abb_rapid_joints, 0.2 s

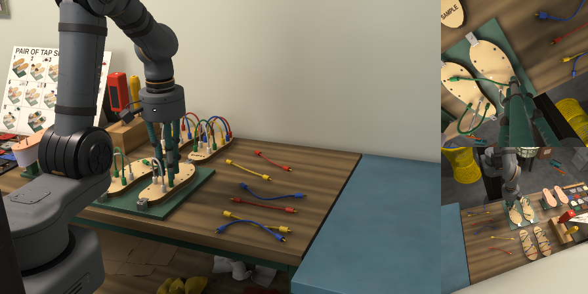R joints -2 5 11 124 -13 52 -29, 496 -4 71, 1 1 -100, 21 -98 0, 22. Torso joints 652. Base. Camera -460 -629 598, 82 42 -39, 43 -90 -6
MoveAbsJ [-2.3,4.9,10.6,124.1,-13.3,52.3,-28.6], vmax, fine, tool0;
g_MoveTo 22.4;
Set_torso [652.3];
Set_base [0.0,0.0,0.0];

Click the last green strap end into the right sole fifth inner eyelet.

MoveAbsJ [-2.2,4.7,10.1,123.0,-14.0,54.4,-29.2], vmax, fine, tool0;
Set_base [0.0,0.1,0.0];
